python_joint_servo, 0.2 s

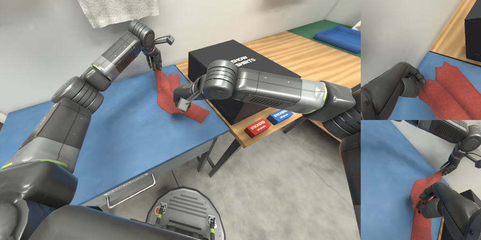R joints 97 20 -85 108 66 -61 38, 458 87 234, 4 6 -100, 58 81 7, 0, tips 16 48 121, 19 61 126, 4 59 125, -13 54 122, -27 56 109. L joints 87 31 -60 63 49 -78 37, 712 270 234, -3 0 -100, -98 -20 3, 0, tips 15 -52 119, 23 -55 125, 3 -55 125, -12 -51 122, -27 -53 109. Torso joints 191. Base. Head 12 46. Camera 147 18 606, 56 14 -82, 21 -98 -3
right.servo_j([1.693, 0.356, -1.482, 1.886, 1.148, -1.064, 0.668])
right.gripper.move(0.000)
right.move_thumb(0.016, 0.048, 0.121)
right.move_index(0.019, 0.061, 0.126)
right.move_middle(0.004, 0.059, 0.125)
right.move_ring(-0.013, 0.054, 0.122)
right.move_little(-0.027, 0.056, 0.109)
left.servo_j([1.525, 0.541, -1.056, 1.095, 0.848, -1.358, 0.647])
left.gripper.move(0.000)
left.move_thumb(0.015, -0.052, 0.119)
left.move_index(0.023, -0.055, 0.125)
left.move_middle(0.003, -0.055, 0.125)
left.move_ring(-0.012, -0.051, 0.122)
left.move_little(-0.027, -0.053, 0.109)
torso.move(0.191)
base.move(0.000, 0.000, 0.000)
head.move(0.210, 0.804)

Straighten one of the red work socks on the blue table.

right.servo_j([1.688, 0.398, -1.474, 1.872, 1.180, -1.047, 0.606])
right.move_thumb(0.019, 0.068, 0.109)
right.move_index(0.020, 0.041, 0.118)
right.move_middle(0.004, 0.050, 0.121)
left.servo_j([1.543, 0.477, -1.062, 1.013, 0.832, -1.338, 0.640])
left.move_thumb(0.019, -0.069, 0.109)
left.move_index(0.020, -0.040, 0.118)
left.move_middle(0.004, -0.047, 0.121)
